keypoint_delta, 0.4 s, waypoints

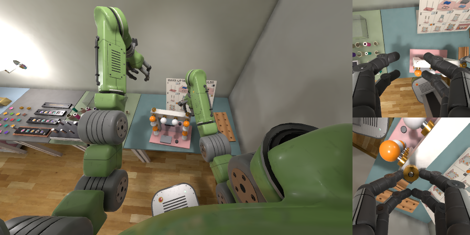R 88 589 450, 0 100 0, -51 0 86, 24, tips 18 -20 146, 18 21 146, -18 7 144, -18 -7 144. L -179 367 516, 6 94 34, 98 0 -17, 40, tips 19 28 146, 18 -27 146, -18 -28 146, -18 28 146. Base. Camera 1668, 0 82 57, 100 0 0

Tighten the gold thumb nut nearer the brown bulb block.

R489501504494500525506500472t501521490i500470485m500477485r500524486 L499501500504499498495499500t500500500i500500500m500500500r500500500 B500500500
